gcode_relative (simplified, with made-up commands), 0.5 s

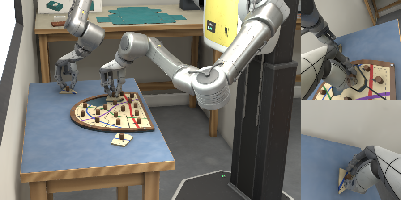R 663 -213 30, 0 0 -100, 64 -77 0, 21, tips 16 32 134, 26 70 135, 7 68 135, -10 44 71. L 539 -43 38, 0 0 -100, -42 91 -1, 6, tips 16 -38 134, 26 -59 135, 7 -62 135, -11 -45 64. Base. Camera 1172 1552 679, -41 -84 -36, -90 44 1

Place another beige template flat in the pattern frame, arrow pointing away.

T1 G91 G1 X0.0 Y0.0 Z-3.7 A0.0 B0.0 C0.0 S7.8
T1 M100 (thumb) 0.6 2.9 0.0
T1 M100 (index) -1.0 -6.1 0.1
T1 M100 (middle) 0.0 -5.5 0.1
T2 G91 G1 X-4.1 Y4.5 Z-6.4 A0.0 B0.0 C0.0 S0.0
